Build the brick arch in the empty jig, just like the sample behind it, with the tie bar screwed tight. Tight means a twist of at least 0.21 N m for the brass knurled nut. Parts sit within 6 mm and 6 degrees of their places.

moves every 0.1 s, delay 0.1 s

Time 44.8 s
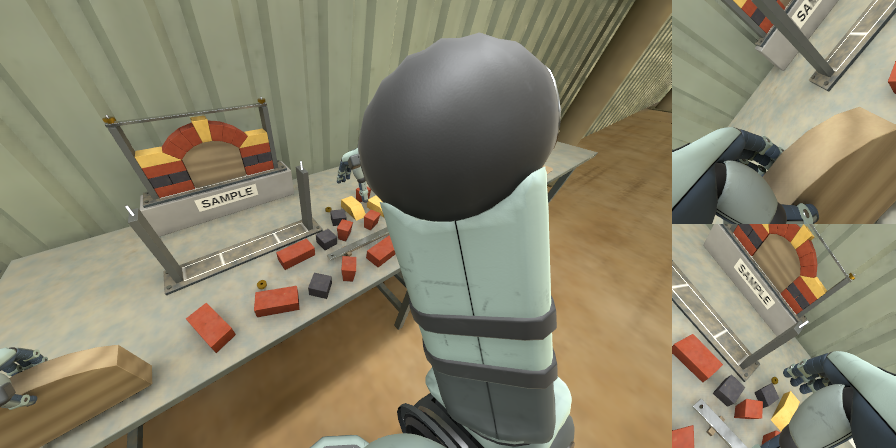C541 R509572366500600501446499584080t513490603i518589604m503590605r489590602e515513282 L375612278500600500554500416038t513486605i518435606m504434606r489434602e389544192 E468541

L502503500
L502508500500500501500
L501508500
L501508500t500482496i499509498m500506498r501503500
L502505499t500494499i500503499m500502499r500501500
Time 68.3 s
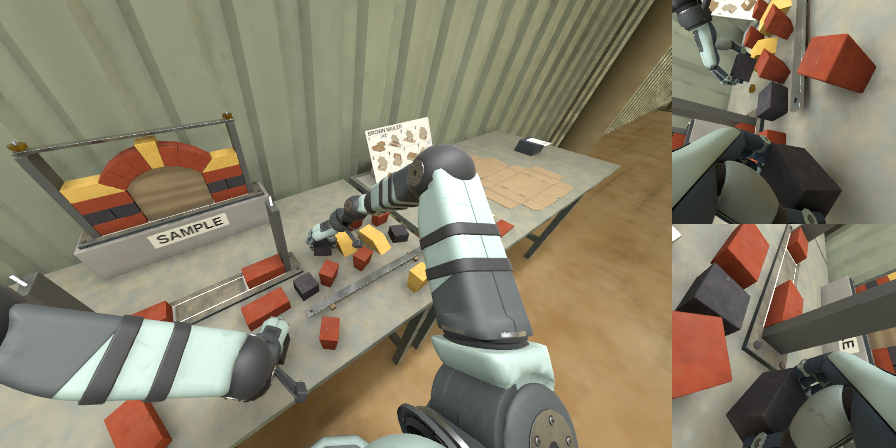C541 R487632377499597525400500497052t514507605i518572606m503572605r490572602e539538324 L460638304475597502487499401052t514493605i517429605m503429605r490429602e428539263 E468541

R492483466500517499500t498520497 L453487511501489500500t498475496i501515499m501508499r500504500e466499482
R488490463500517500500i500489499m500493499e492477480 L451489510501489501500t498478497i500513499m500507499
R484496464500516500500t499523497i500488499m500492499 L452492507500489500500t498479497r500503499
R480499465500516500500t500530494i499485498m500490498r501495499 L451493505500489500500t498480498i499512499m500507499
R476499467500516500500t500531494i499484498 L450494504501489500500t499476497i500514499m500508499r500504499
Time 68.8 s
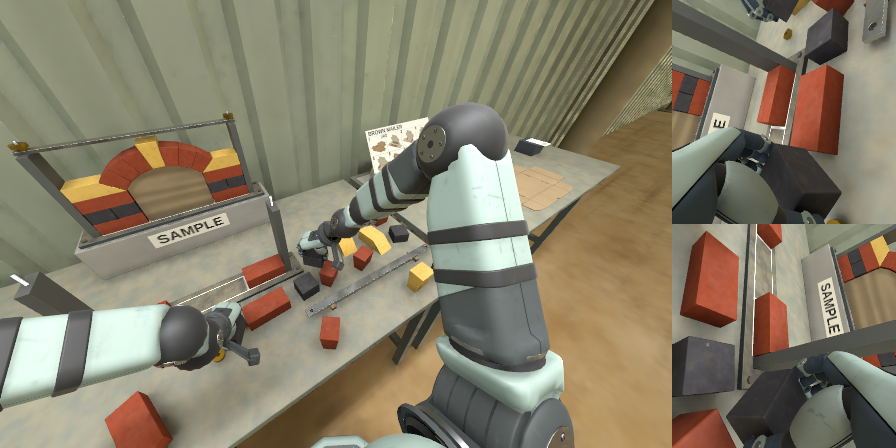C541 R481628358507597524404500529052t513506605i518572605m503572605r490571602e532525312 L433633310475597497508499400053t512494605i517429605m503429605r489429602e411539252 E468541

R472499470500516500500t500533493i500482498m500488498 L450496503500489500500t500471495i500517498m500509498
R470499474500516500500 L451496502500489501500t501467493i500518497m500510498r501505500
R466499481500516500500 L451495503500489501500t501466493i500519497
R464499489500516500500t500532493i499483498m500489498 L452495504500490500500
R464498500500516500500t500530494i499484498 L451495505501489500500t501468494i499518498r500505500e484510489
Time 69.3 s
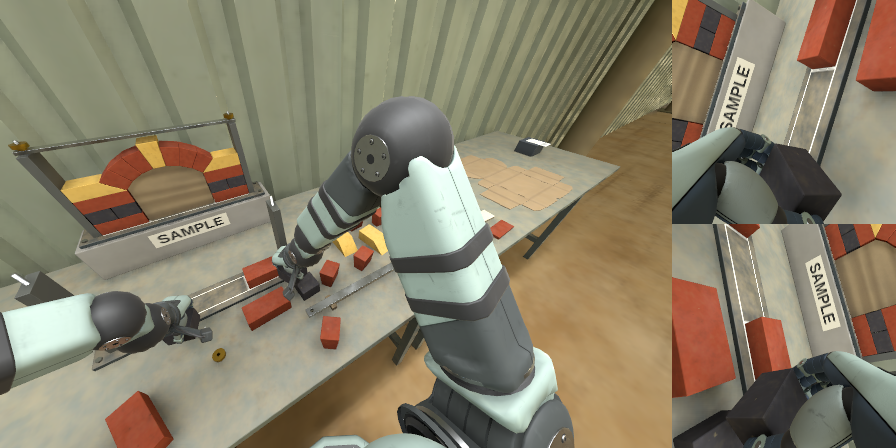C541 R462629347516597520419501559052t513507605i517571605m503571605r490571602e511524300 L403631313477597491531499405052t512494605i518430605m503429605r490429602e402541244 E468541

R466497511500517500500t500528495i499486498m500490498r500496500 L451494506501489500500
R470496521500517501500t499526496i500486499m501491499 L453493507500490500500t501470495i499516498
R475497526500516501500t499525496i500487499 L454493508500490501500
R481499527500514500500t499524497i500488499 L459496508500490501500
R487501525500512500500t499523497m500491499r500497500e488526516 L465499507500491501500
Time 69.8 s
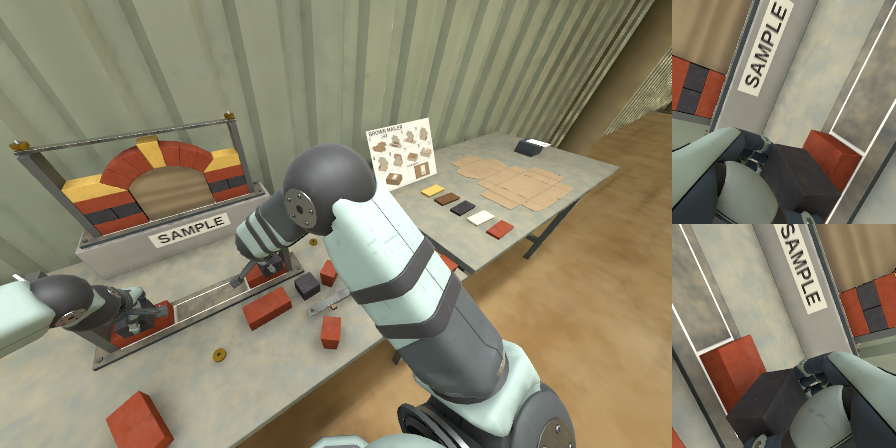C541 R447628359521597514441501580052t513506605i517571605m504571605r490571602e497534299 L378630317479597487549499413052t512494605i517429605m503429605r490429602e398545242 E468541

R493504519501508500500e494522517 L475502504501495501500
R499506513501504500500t500527496i500486499r500496500e495517511 L485504502501497500500
R501503505t500530494i500484498m500489498e496510504 L494502500
Rt501532494
R502498499501500501500 L502497498500500501500
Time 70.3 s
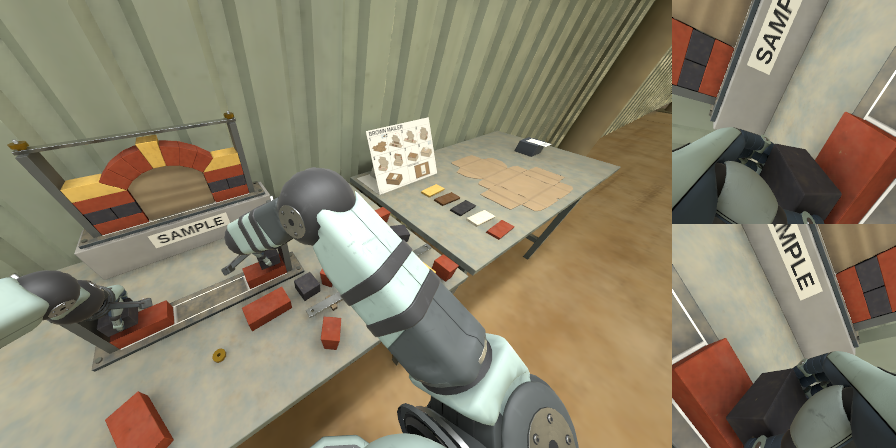C541 R445631364521597513445501584052t513506605i518571605m504571605r490571602e495540304 L371632318480597486553499415052t512494605i517429605m503429605r490429602e397549243 E468541

hold
Rt501531494 L502498500
hold
hold
R502498499
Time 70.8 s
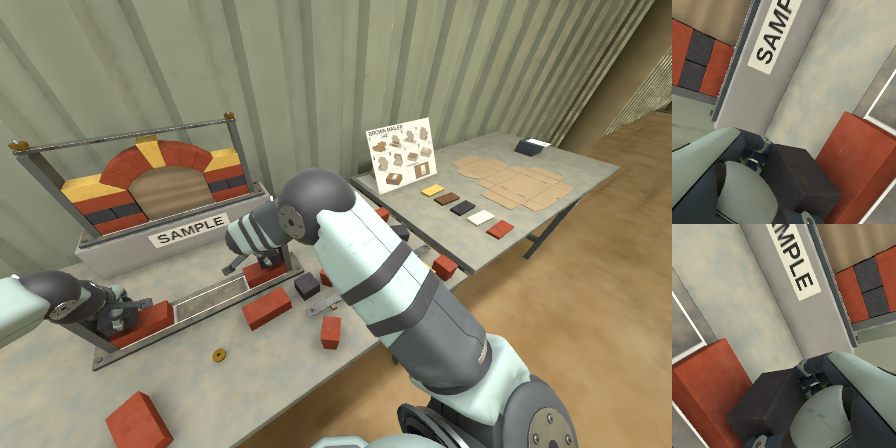C541 R445631364521597513446500584052t513506605i518571605m504571605r490571602e495540304 L371632318479597486553499415052t512494605i517429605m503429605r490429602e397549243 E468541

R503498499t500529495 L504497499
hold
hold
hold
R504502502 L498503498500502499500
R506506503500499499500 L495507497501503498500
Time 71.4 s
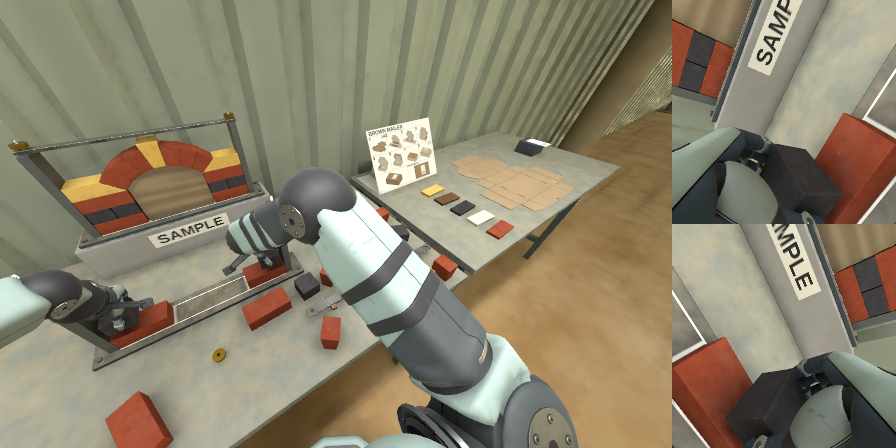C541 R446631364521597513445500584052t512506605i518571605m504571605r490571602e496541304 L372632318479597486552499415052t512494605i517429605m503429605r490429602e397549243 E468541

R506508503 L496509497
R504509502t500522497i500489499m500492498r500497500 L498509497501502499500t501477497i500512499m500507499r500503500
R503507500t500508500i500496500m500497500r500499500 L500507498t500492500i500504500m500502500r500501500
R502504499t500499500i500501500m500501500r500501500 L501503499t500501500i500499500m500499500r500499500
L502500499
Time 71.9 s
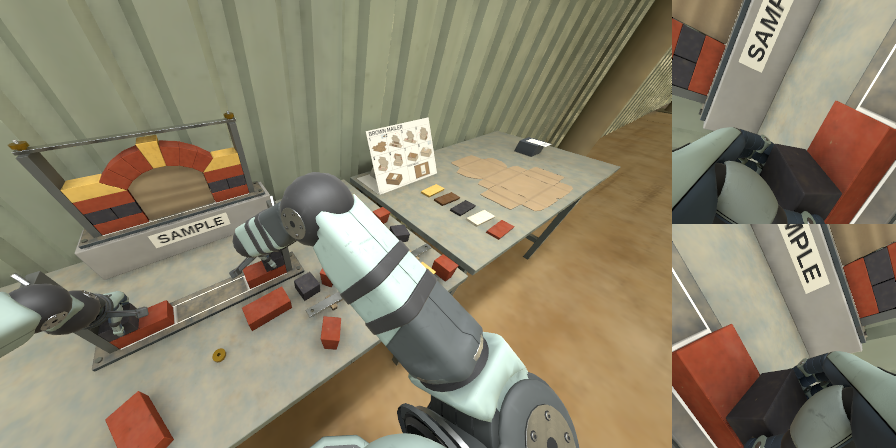C541 R447636365522597513445501583053t513505605i518571605m503571605r490571602e495543306 L370637317481598488549499413054t513495605i517429605m503429605r489429602e395552242 E468541

R502500499i500501500m500501500r500501500 Lt499500500i500499500m500499500r500499500
Rt500499500i500501500m500501500r500501500 Lt499500500i500499500m500499500r500499500
Rt500497500i500503500m500503500r500503500 Lt500503500i500497500m500497500r500497500
Rt500494500i500507500m500507500r500507500 Lt500506500i500493500m500493500r500493500
Rt500492500i500509500m500509500r500510500 Lt500508500i500491500m500491500r500490500
Lt500506500
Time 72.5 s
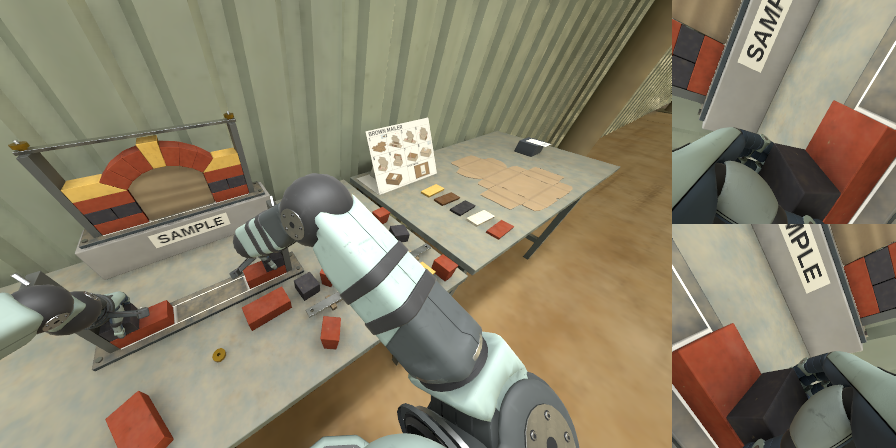C541 R447636366522597513445501583064t513500605i518578605m503577605r490577602e495543306 L369637317481598488549499413065t512500605i517423606m503423605r489424602e395552242 E468541

Rt500497500
R501497499 L501498499
R500488498 L502493500t500499500
R499477498 L503486500
R497465497 L505480500
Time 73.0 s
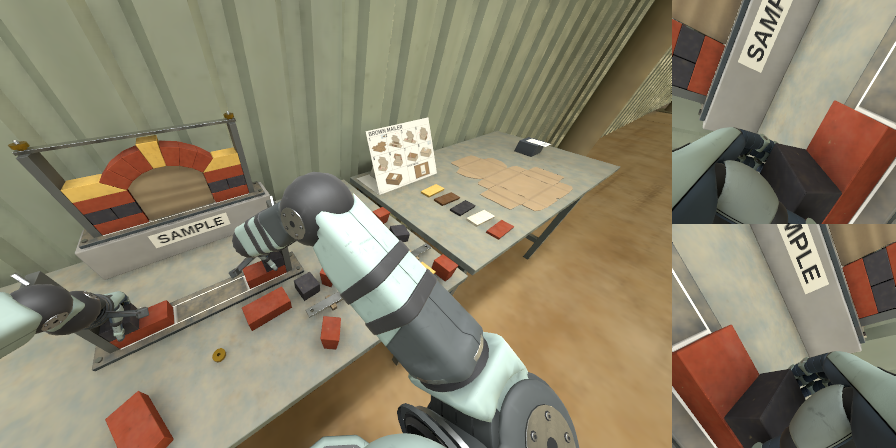C541 R447631365522597513445501583074t513496605i518583605m503582605r490583602e496541305 L370635317481598488549499413074t512504605i517417605m503418605r489417602e395550241 E468541

R496456496499501500500 L508478501
R495450497499503501500 L517482502501499499500
R494446500499504502500 L525487503501499498500
R496446501499503502500 L528493502501499497500
R499447503499503502500 L529497502502499497500e502500503
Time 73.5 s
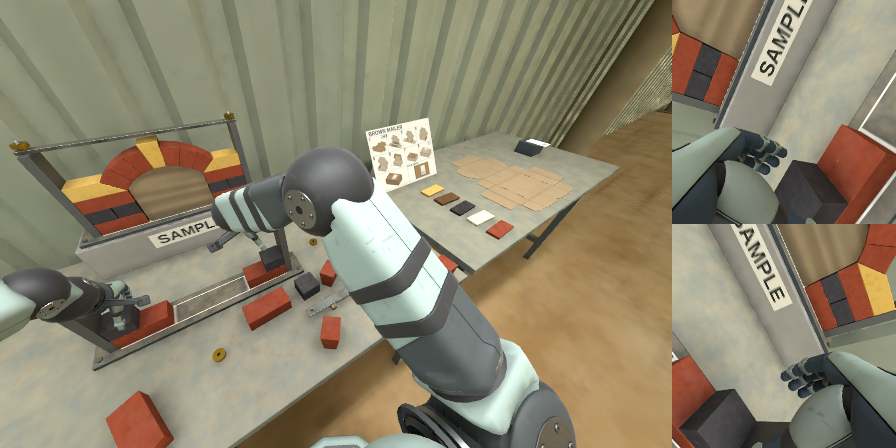C541 R443604365520597511449501586074t513496605i518583605m503582605r490583602e500530298 L379627319484598490550499414073t512504605i517417605m503418605r489417602e398545241 E468541

R505448506499503502500 L529498502503499497500
R514451509499503502500 L529499502502499496500
R529461513499504502500 L530499503502499496500
R542475514499504502500 L530498502502499497500
R549491514499503502500 L530498502502499497500
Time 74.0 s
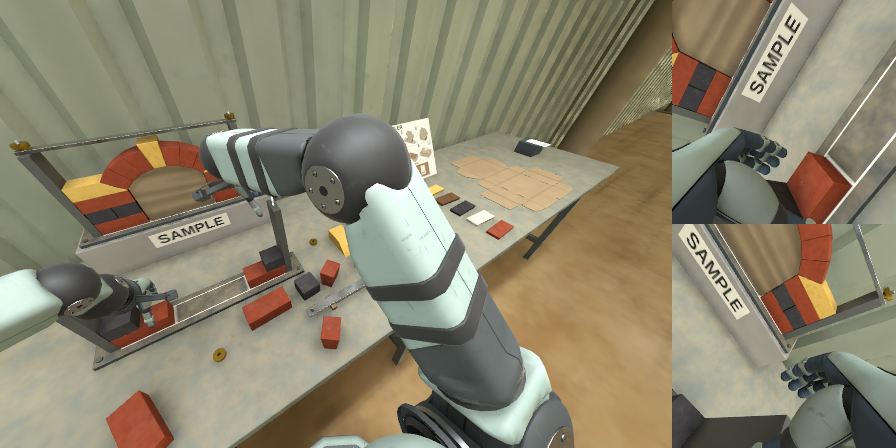C541 R452582370517598508454501589074t513496605i518583605m503582605r490583602e510521296 L394627320490599493552499414073t512504605i517417605m503418605r489417602e400544244 E468541

R552504513499503502500 L530497502502499496500
R551514511499503502500 L529497502502498496500
R548521508499503502500 L529496502502498497500
R547527506499504502500 L529496502502499497500
R545529505499504502500 L528495502502499496500
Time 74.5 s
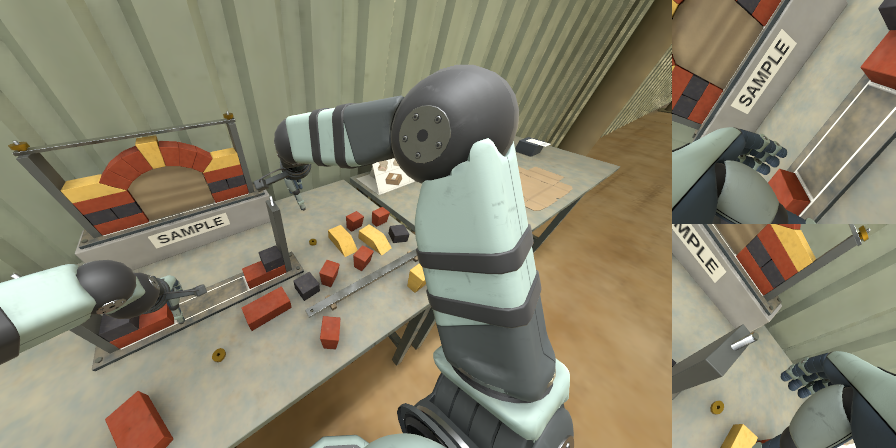C541 R478588376514599505459501591074t513496605i518583605m503582605r490583602e529517300 L410625322497600497554500416073t512504605i517417605m503418605r489417602e405541247 E468541

R542531504500503502500 L528496501502499496500
R542534503500503501500 L528496501503499497500
R540535503499504501500 L528496501503499497500e508501509
R539536502499504502500 L528497502502499496500
R537536502500503502500 L527498502502499496500
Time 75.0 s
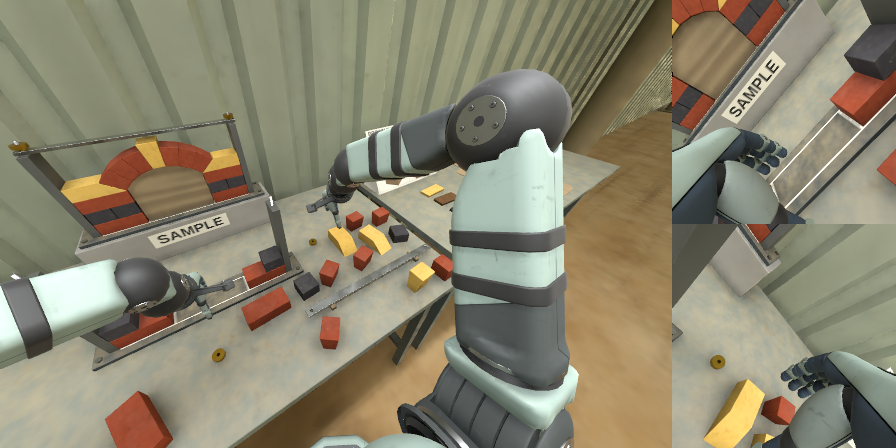C541 R501607379511599503466500594074t513496605i518583605m503582605r490583602e543520308 L425623323504600502556500417073t512504605i517417605m503418605r489417602e409540252 E468541

R534532501500503502500e523515517 L525498501502499497500
R527526500 L520498500
R520519500500501500500 L515498499501500499500
R510509499500501500500 L507499499
hold
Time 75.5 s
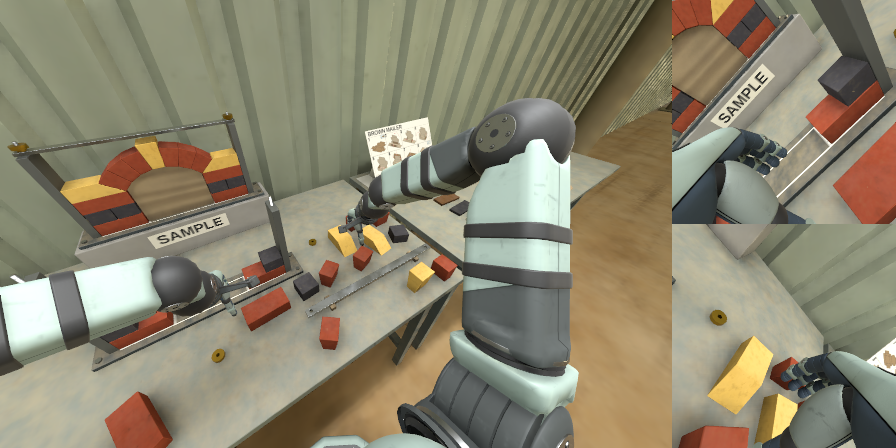C541 R516622380508600502470500595074t513496605i518583605m503582605r490583602e551526313 L436623324507600505557500418073t512504605i517417605m503418605r489417602e413539255 E468541

hold
hold
hold
hold
R499499499
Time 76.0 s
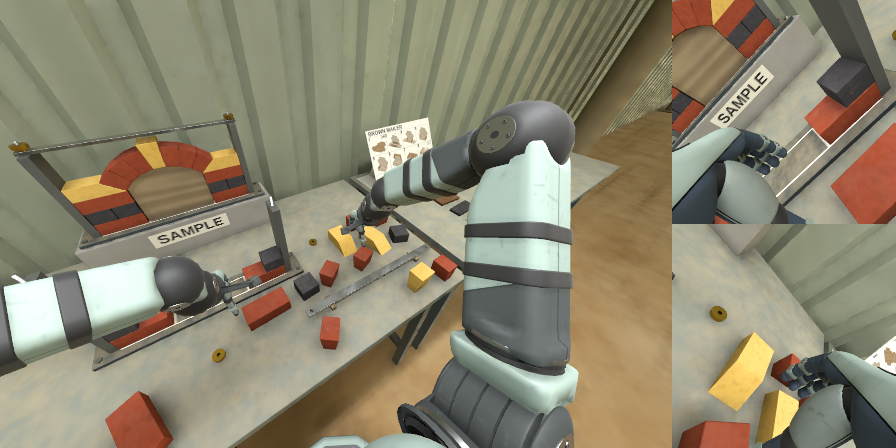C541 R516622380508600503470500595074t513496605i518583605m503582605r490583602e551526313 L436623324508600505557500418073t512504605i517417605m503418605r489417602e414539255 E468541

L499500498
hold
hold
L499499498
hold
B503496500
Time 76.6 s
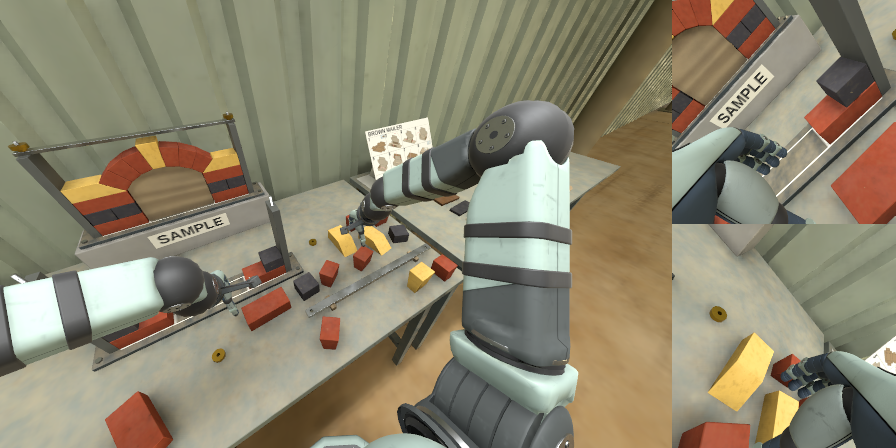C541 R516622380508600503470500595074t513496605i518583605m503582605r490583602e551526313 L436623324507600505557500418073t512504605i517417605m503418605r489417602e413539255 E468541

B510485499
B519472498
B525462498
B527460498
B524464498
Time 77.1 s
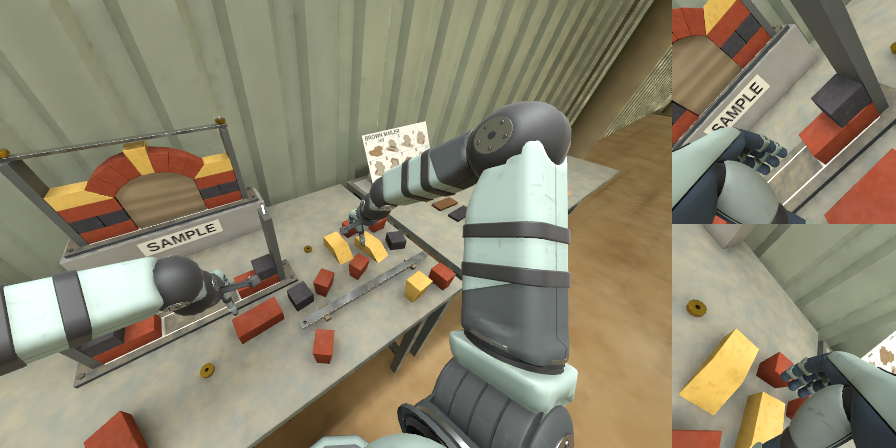C541 R516622381508600503470500595074t513496605i518583605m503582605r490583602e552526317 L436623325508600505557499418073t512504605i517417605m503418605r489417602e415540258 E468541

B516475498
R497493491 B507489499
hold
L497498493
hold
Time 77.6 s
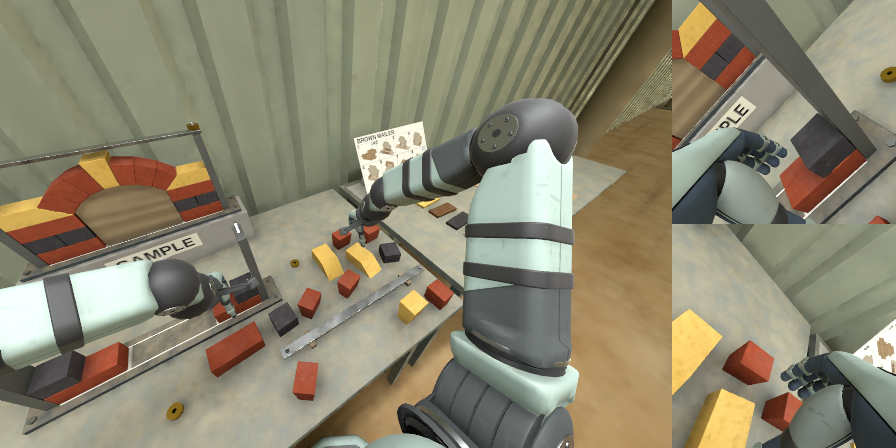C541 R515621379508600503470500595074t513496605i518583605m503582605r490583602e551525312 L435623323508600505557500418073t512504605i517417605m503418605r489417602e413539254 E468541

hold
hold
hold
hold
hold
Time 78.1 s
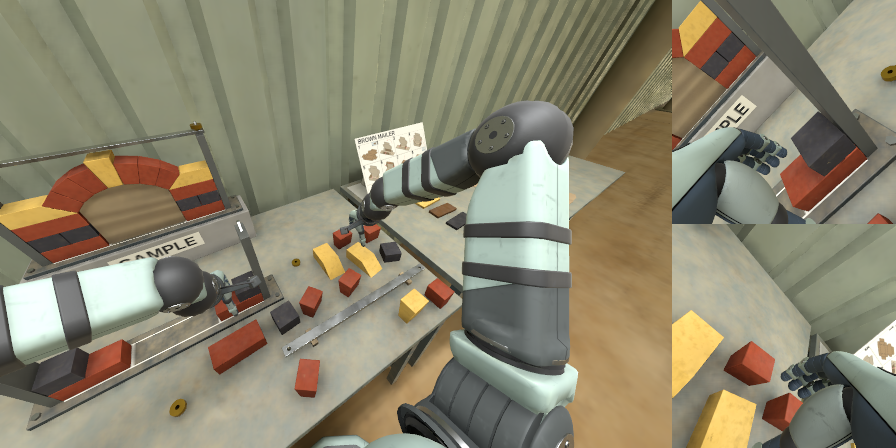C541 R516622380508600502470500595074t513496605i518583605m503582605r490583602e551526312 L436623324507600504557499418073t512504605i517417605m503418605r489417602e413539254 E468541

hold
R508503501500501501500 L509501498501500499500
R517507503500502501500 L520502497501499498500
R526510504500503502500 L529505495502499497500
R532512504499504503500 L535508494503499496500
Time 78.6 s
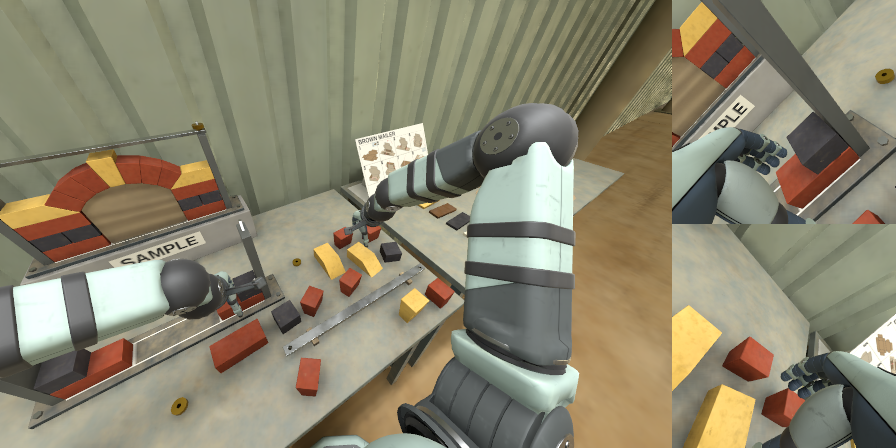C541 R521624381507600502472500596074t513496605i518583605m503582605r490583602e556528314 L442624323510599506557499418073t512504605i517417605m503418605r489417602e417539257 E468541

R536514505499504503500 L539512497503498496500
R537515506500504503500 L540515501504498496500
R535514506500504503500 L536515506504499496500
R530512504500504502500 L530513509503499496500
R521508502500503501500 L518513507502499497500
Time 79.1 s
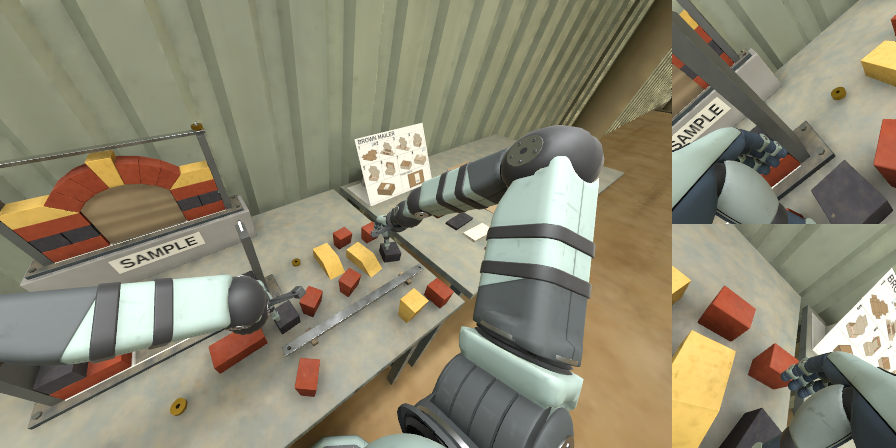C541 R539632385501600501479499598074t513496605i518583605m503582605r490583602e568534315 L462631325517598513560500420073t512504605i517417605m503418605r489417602e429544267 E468541

R514505501 L508513503
R507502500 L502507500
hold
L500499498
hold
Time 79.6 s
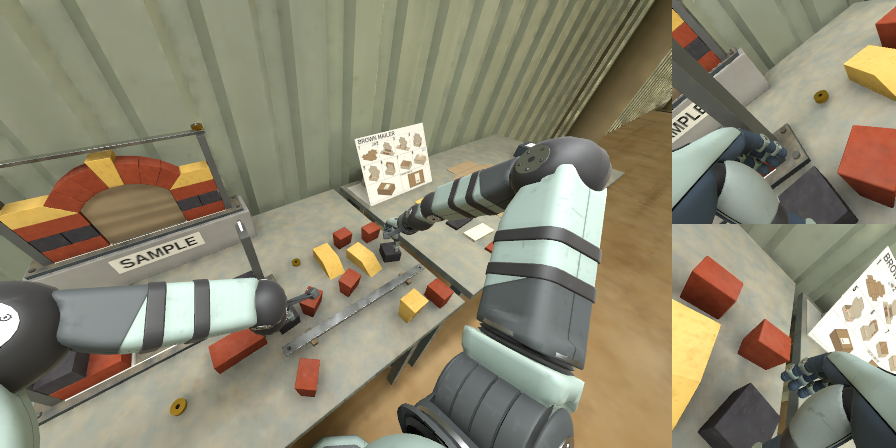C541 R545634386500600501481499598074t513496605i518583605m503582605r490583602e570536316 L466636327518597514560500420073t512504605i517417605m503418605r489417602e432547269 E468541

R500500498t500501500i500498500m500498500r500499500 L500500499t500499500i500501500m500502500r500501500
R500504498i500499500m500499500r500497500 L499504499t500498500m500501500r500502500
R500510498500501501500t500508501i500495501m500497500 L499511498t500489501i500506501m500503500e498512505
R500518498t500501500i500499500m500499500r500499500 L500520498501499499500t500498500i500502500m500501500r500502500
R500525498501501500500t500502500i500499500r500499500 L499526498t500493501i500504501m500503500
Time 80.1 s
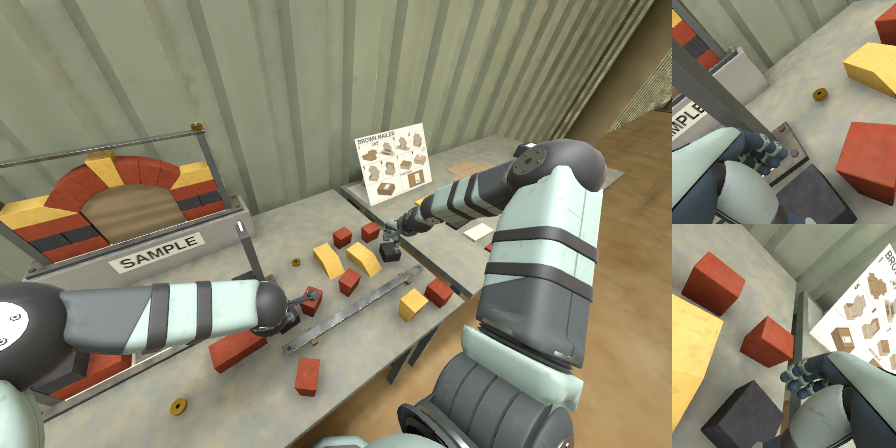C541 R545639386499600500482499598067t513500605i518579606m503580605r490581602e571539318 L466641327519597515561500420064t512497605i517421606m503420605r489419602e431552271 E468541

R500522498t500509500i500495500m500497500 L499522498t500504499i500498499m501500500
R500515498t500499500i500500499m500499500 L500516498t500499500i501500500m500501500r500502500
R500508498t500501500i500497500m500495500r500496500 L500509498t501488500i500506500m500504500r500505500
R500505498t500501499i500496500m500493500r500493500 L500506498t500500499i500501500m500503500r500503500
Rt500507499i500494500m500490500r500490500 Lt500499499i500503499m500506500r500505500
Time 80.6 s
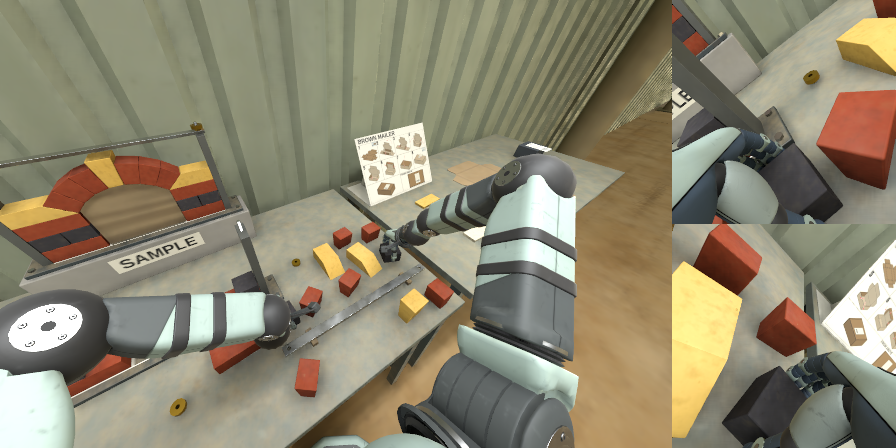C541 R545648386499600501483499598063t513501605i518577605m503577605r490578602e570545321 L466649326519597515561500421058t513494605i518424606m503423605r489423602e432557273 E468541

Rt500509499m500495500r500495500 Lt500506499i500497499m500505500r500505500
R500500498t499500500i500495500m500501500r500495500 Lt500504500m500505500
Rt500507500i500497500m500498499r500499500 Lt500491500i500504500m500502500r500504500
Rt501521498i500489500m500493499r500498500 Lt501476498i500514500m500505499r500503500
R500499498t503535493i500483498m500489498r500496500 Lt502463493i500521499m500508499
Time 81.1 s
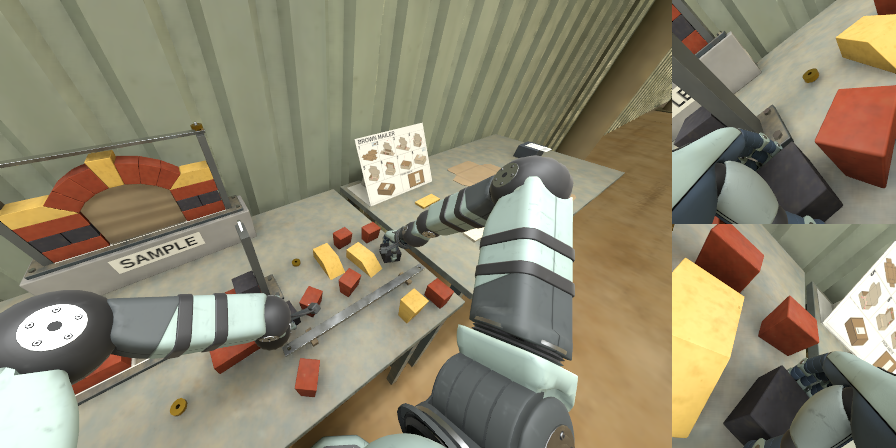C541 R545648386499600501483499598055t512505604i518572605m503573605r490572602e570545321 L466650326519597515561500421057t513495605i518425605m503427605r489428602e432557273 E468541

Rt503537491i499480497m500489498r500495500 Lt502464492i499518499m500511498r500506500
Rt503537491i499478497m500487498 Lt502464491i499521498m500513498
Rt502536491i499479497 L499499499m501514498
Rt502533493i500480498m500488499 Lt502465491i500520497m501513498
Rt502529494i500483498m500490499 L499499499t501467492i500518498m501512498
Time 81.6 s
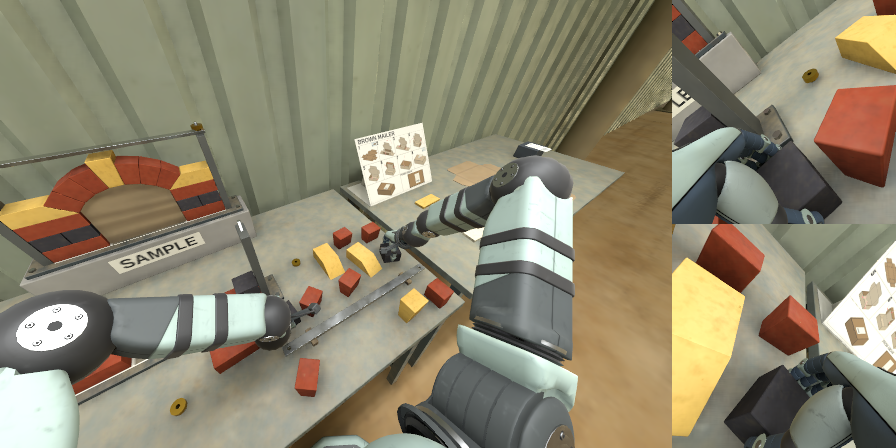C541 R545648386499600501482499598052t513507605i518572605m503572605r489572602e570545322 L466650326519597515561500421052t513493604i517428605m503428605r489428602e432557273 E468541

Rt501526496i500485499m500491499r500496500 Lt501471493i500516498m500510498
Rt501523497i500487499m501492499 L499499499t500474495i500514499m500509499
Rt500520497i500488499r500497500 Lt500476496i500512499r501504499
R499495498t500519498i500489499m500493499 L499496499t499479497i500510499m501507499
R499488498t500520498m500493499 L499491498t499480498i500509500
R494478496t501523497i500487499m500492499e501488492 L498484497t499481498
R485470492500498500500t501528495i500485498m500491498r501496499 L494479495m500506499
R473469487500497500500t501532494i499483498m500490498 L487476491t500476497i500511499m500507499r500504500
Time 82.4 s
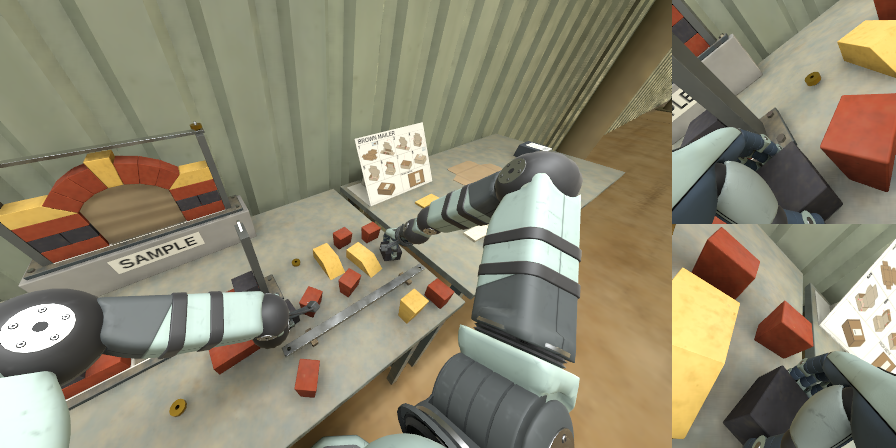C541 R542640384499600501481499598052t513506604i518571605m503571605r489572602e570539317 L465644325519597515561500421053t513494605i518428606m504428605r490428602e430553270 E468541

R463472483500497500500t501533493r501495499 L480475489500501500500t501468493i500516498m500510498r500505500
R457478479500496500500 L474479488t502464492i500518498m500511498r500506500
R455483477500496500500t501532494i500483498 L472483487
R456487476500496500500 L471487486500501500500t502466492i499517498
R456488474500496500500t501528495i500485499m501491499r500496500 L470489486t501467493i499516498
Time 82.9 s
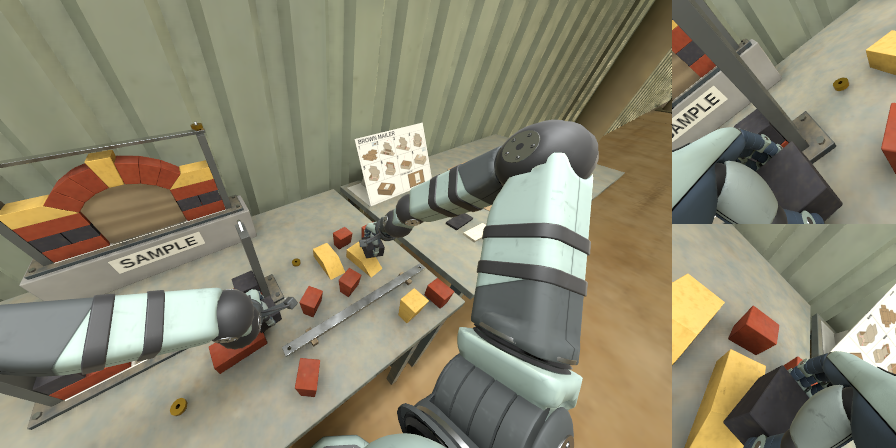C541 R522630374500600501475499597052t513506605i517571605m503571605r490571602e558529314 L453634320519597514560500420052t513493605i518428605m503428605r489428602e417544261 E468541

R456489473500496500500t500526496i500486499m501492499 L469490487500501500500t501470494i499515499m501510499r501505500e470498477
R457490471500496500500t500525496i500487499 L469492487500501500500t501473495i500513499m501509499e470501476
R458491469500496500500t500524497m500493499r500497500 L468494487500501500500t501475496i500512499m501508499
R459491468500496500500t500523497i500488499 L467495488t500477497i500511500m500508499r500504500
R460491467500496500500e468493490 L468496489500501500500t500478497
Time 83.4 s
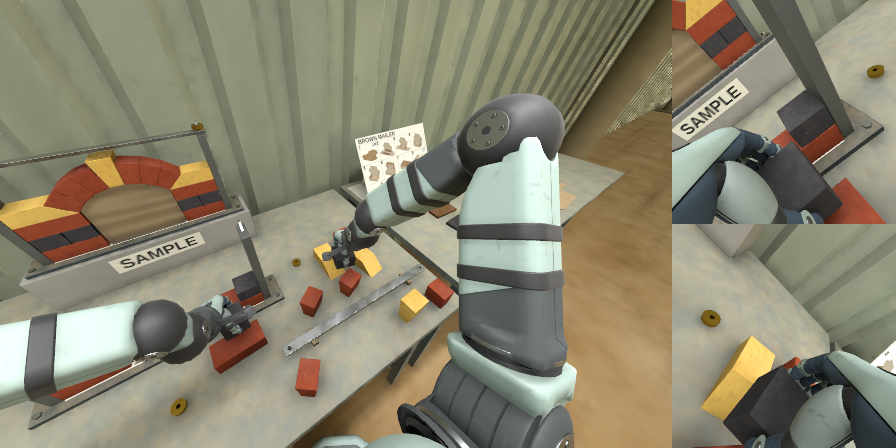C541 R499626359500600501468499595052t513506605i518571605m503571605r490572602e541522310 L436631314520597514558500419052t513493605i518428605m504428605r490428602e402544246 E468541

R462491465500496500500t500524497e468493487 L468498490i500510499m500507499
R462492464500496500500t501529495i500484499m500491499r500496500e467493484 L467499491500501500500t500477497i500511499m500508499
R463492464500497500500t501531494i500483498 L467499492t501472495i500514498m500509498
R464492463500497500500t501532494m501490499 L467499492r501505499
R463491463500496500500m501490498r500495500 L467499492500501500500t501469493i500515498m501510498
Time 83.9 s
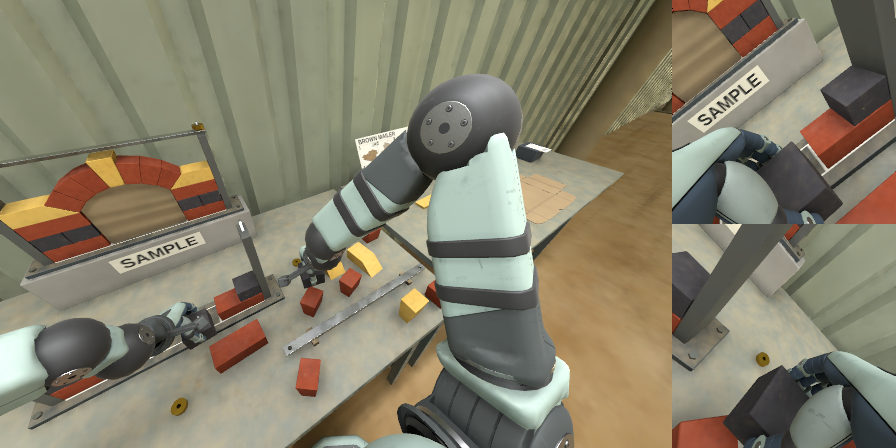C541 R478623340500600501462499592052t513506605i518571606m503571605r489572602e524518300 L417631310520597513557500418052t513493605i518428605m503428605r489428602e391548231 E468541

R463492465500496501500 L467499492t501469494
R461492467500496501500i499483498 L467499493r500505500
R459494471500496500500 L468498493501501501500t501472495i499514499m500509499
R456494476500496500500 L468497493t501473495i499513499e491512479
R453496485500496500500t501531494i500484498 L468496493500501500500t501475496i499512500m500508499r500504500
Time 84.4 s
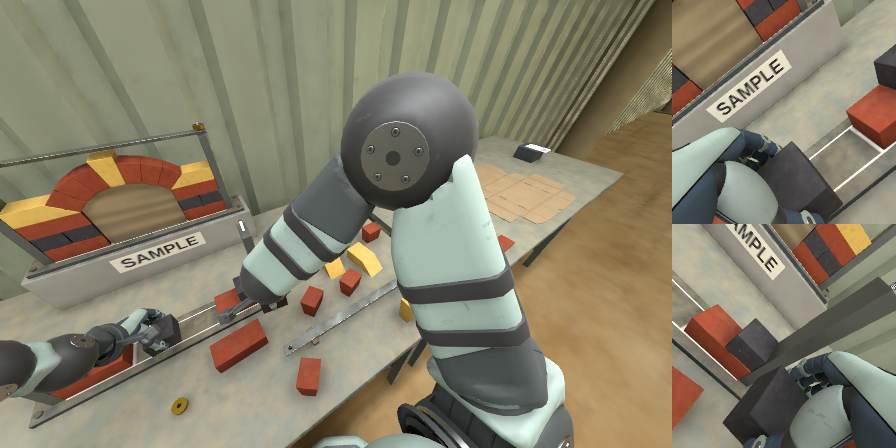C541 R453619321500600501454499589052t513506605i517571605m504571605r489571602e508518288 L397631306520597514556500417052t513493605i517428605m503428605r489428602e385553218 E468541

R452498496500496500500e475520508 L468495492i500511500
R453502508500496501500e475525516 L468494492500501500500t500476497
R456507518500496501500e475530518 L470495493i500512499
R463512522500496501500e477533519 L471496493t500475496
R473517522500497501500t500530494m500491498r501496500e481532518 L474498493500501501500
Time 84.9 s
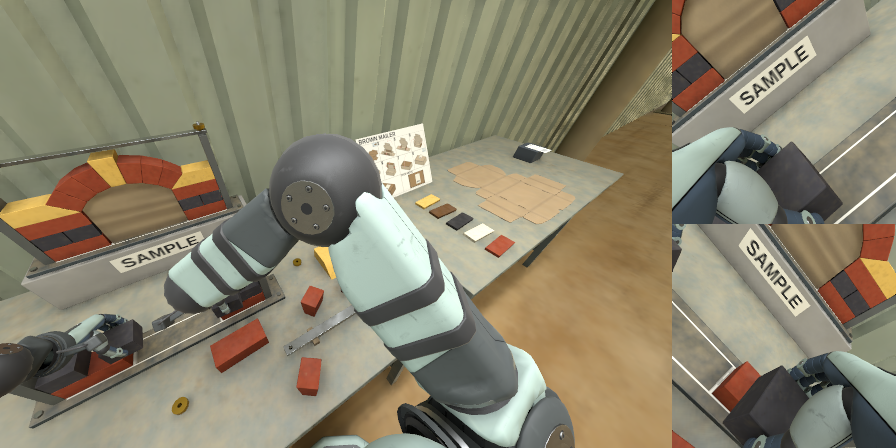C541 R429622324500600500448500585052t513506605i518571605m504571605r489571602e495532294 L381629302521597513554500416053t513493605i517428605m503428605r489428602e383556209 E468541

R483518518501497501500e486529517 L480501495t501469494i500515499m501510499r501505500
R493516512e492523515 L488504497t501467493i500517498m501511498
R499511507t501528495i499485498m500491499 L495504498
R502504502500500500500t501527496i499486499m500492499r500496499 Lm500511498
Rt500525496i499487499
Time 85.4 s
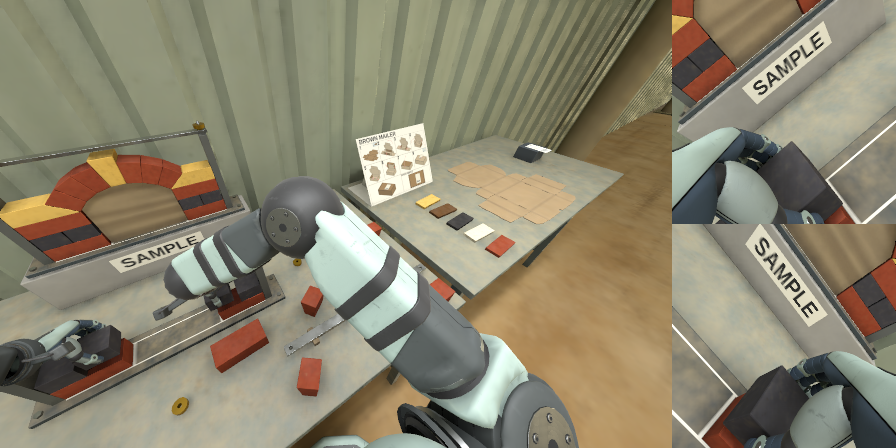C541 R422631331500600501445499584052t513506604i518571605m503571605r490572602e492541300 L372632300520597513553500415052t513493605i518428605m504428605r490428602e383558208 E468541

Lt501469493i499515498m500510498
Rt500524497i500487499 Lt501471495i499514499
R501498500 Lt501473495i500513499m500509498
Lt501475496m500509499r500504499
Rt501527496i500486499r500496500 L503498500t500476496i500512499m500508499
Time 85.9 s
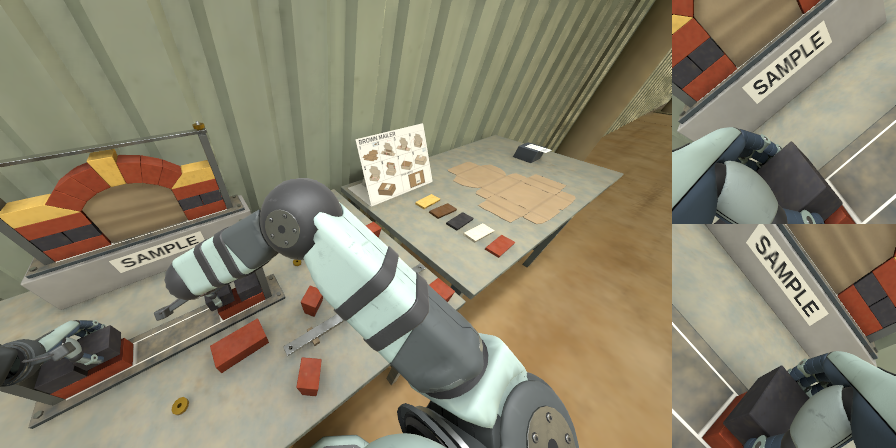C541 R422631331500600500445500584052t512506605i517571606m503571605r490572602e492542300 L372632301520597513553500415052t513493605i518428605m503428605r490428602e382558208 E468541

Rt501532494i500483498m500490499 L504497500500500500500i500511499
Rt501533493i500482497m500490498r500495500 L503497500t500477497
hold
hold
R505502502t501532493i499483498 L499502497500501500500
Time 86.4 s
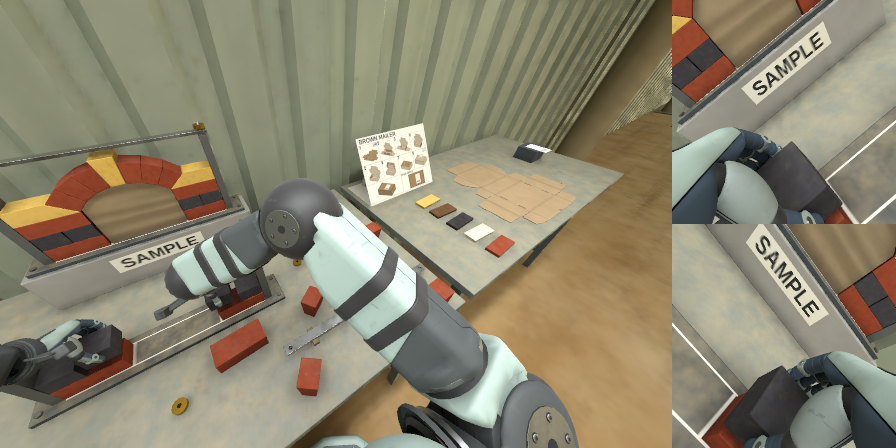C541 R422631331500600500445500584052t513506605i518571605m503571605r489571602e491541300 L373631301521597513553500415053t513493605i518428605m503428605r489428602e382558208 E468541

R508506504499499501500t501531494i499484498 L497507495500502500500t501472495i499514499m501509499r500505500
R508508503t501528495i499485499m501491499r501496500 L497509496t501468493i499516498m501510498
R506509502t500521497i500489499m501494499r501497500 L499508498500501499500t501475496i500512499m500508499r500504500
R504506501t500507500i500496500m500498500r500499500 L500506498t500492500i500504500m500503500r500501500
R502503500t500499500i501500500m499500500r499500500 L501503498t500501500i501500500m499500500r500499500
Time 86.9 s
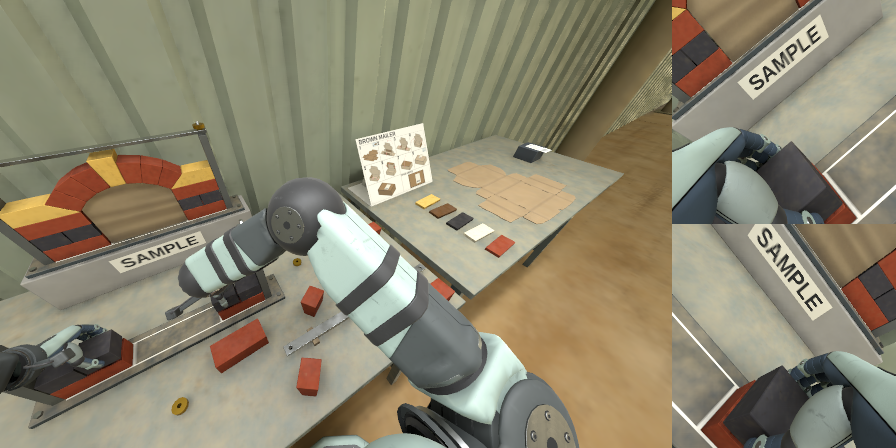C541 R424635333499600499445500583053t513506604i517571605m503572605r490572602e492543303 L371636299522597512551499414053t513494605i518428605m503428605r489428602e382560208 E468541

R502501499i500501500m500501500r500501500 L501500499t500501500i500499500m500499500
R502500499m500501500 Li500499500m500499500r500499500
Rt500501500i500501500m500501500r500502500 Lt500501500i500499500m500499500r500498500
Rt500498500i500503500m500503500r500503500 Lt500502500i500497500m500497500r500497500
Rt500493500i500507500m500507500r500506500 Lt500507500i500493500m500493500r500493500
Rt500490500i500510500m500509500r500509500 Lt500509500i500491500m500491500r500491500
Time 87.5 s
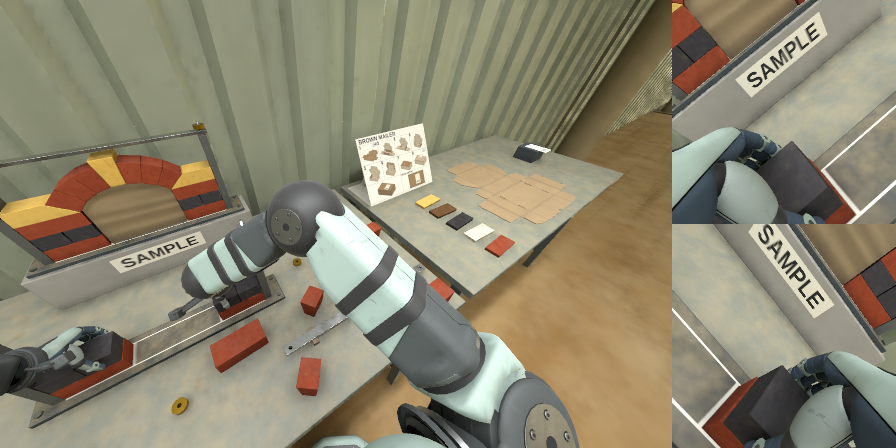C541 R424636333499600499445500583061t513502605i518576605m503576605r489576602e492544303 L370637300522597512551499414061t513498605i518424605m503424606r489424602e382560208 E468541

R502499500t500493500m500508500r500508500 Lt500507500i500494500
Ri500503500m500504500 Lt500503500
R502499500t500501500
hold
hold
E508502
